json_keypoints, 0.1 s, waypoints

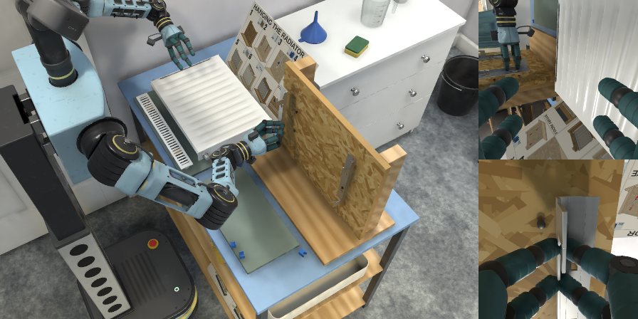R 607 -120 195, 99 10 0, -10 99 0, 0, tips 18 -5 130, 19 7 130, -19 6 130, -19 -6 130. L 482 305 221, 8 -90 -44, -4 44 -90, 64, tips 19 40 131, 19 -40 131, -19 -40 131, -19 40 131. Base. Camera 3 -956 1415, 28 52 -80, 87 -50 -2
{"right": {"points": [487.9, -132.1, 195.1, 608.3, -130.0, 194.6, 606.3, -110.1, 194.5], "thumb": [18.4, -5.1, 129.6], "index": [18.6, 6.6, 130.4], "middle": [-18.6, 6.3, 130.4], "ring": [-18.6, -5.6, 129.9]}, "left": {"points": [473.2, 412.5, 273.4, 480.9, 323.2, 183.3, 484.0, 286.7, 258.5], "thumb": [18.6, 40.0, 131.1], "index": [18.6, -39.9, 131.4], "middle": [-18.6, -39.8, 131.4], "ring": [-18.6, 39.8, 131.4]}, "base": [0.0, 0.0, 0.000]}

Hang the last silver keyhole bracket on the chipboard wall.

{"right": {"points": [513.7, -160.9, 178.3, 634.1, -159.3, 176.9, 632.2, -139.4, 177.0], "thumb": [18.4, 17.2, 115.6], "index": [18.6, -29.3, 102.4], "middle": [-18.6, -27.8, 104.0], "ring": [-18.6, 27.5, 104.6]}, "left": {"points": [473.2, 411.8, 274.1, 481.5, 323.2, 183.4, 483.6, 286.1, 258.5], "index": [18.6, -40.1, 131.4], "middle": [-18.6, -40.1, 131.4], "ring": [-18.6, 40.0, 131.4]}, "base": [0.1, 0.3, 0.000]}
